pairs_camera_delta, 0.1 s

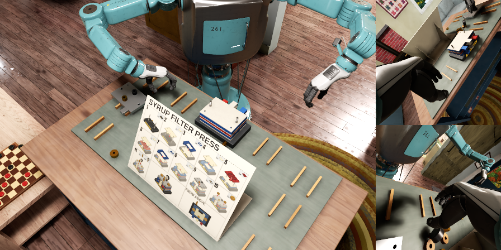R -98 -146 1250, 21 60 77, 97 -25 -6, 49, tips 15 15 124, 24 80 125, 6 79 125. L 425 -88 1064, 3 61 79, 87 -41 28, 34, tips 15 -22 124, 21 -71 125, 4 -71 125. Base. Camera 1012, -3 -61 -79

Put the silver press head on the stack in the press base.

R: position x=-67 y=+2 z=+10 rotation rx=+1.1 ry=-6.7 rz=-11.9 grip=+1 thumb thumb_x=+0 thumb_y=-2 thumb_z=+0 index index_x=+0 index_y=+0 index_z=+0 middle middle_x=+0 middle_y=+0 middle_z=+0 | L: position x=+0 y=+0 z=+0 grip=+1 thumb thumb_x=+0 thumb_y=+0 thumb_z=+0 index index_x=+0 index_y=+0 index_z=+0 middle middle_x=+0 middle_y=+0 middle_z=+0
